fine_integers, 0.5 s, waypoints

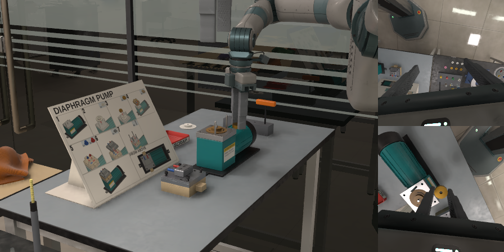R 433 -212 164, 1 0 -100, -54 84 -1, 36. L 377 461 533, 0 0 -100, 0 100 0, 128. Base. Camera 205 1347 640, 23 -93 -30, -97 -24 0
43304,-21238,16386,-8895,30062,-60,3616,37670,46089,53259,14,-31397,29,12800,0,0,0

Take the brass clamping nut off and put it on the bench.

36949,-18798,4730,-8904,30099,25,0,37728,46070,53242,15,-31394,35,12800,-4,7,-2
